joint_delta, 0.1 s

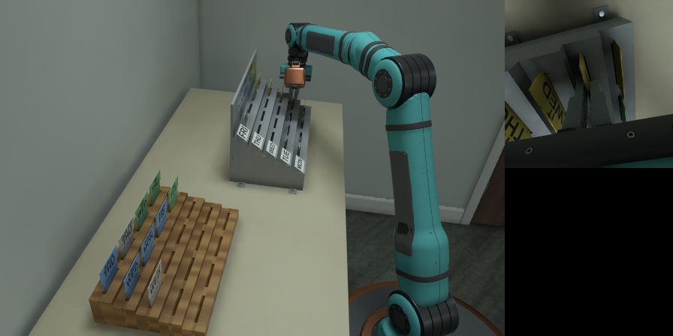R joints 64 24 78 4 85 -150, 430 -713 116, 0 13 -99, -100 7 1, 6. Base. Camera 473 739 812, 5 -82 -58, -99 -9 4

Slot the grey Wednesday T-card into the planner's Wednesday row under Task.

R498493479500527504502 B500500500
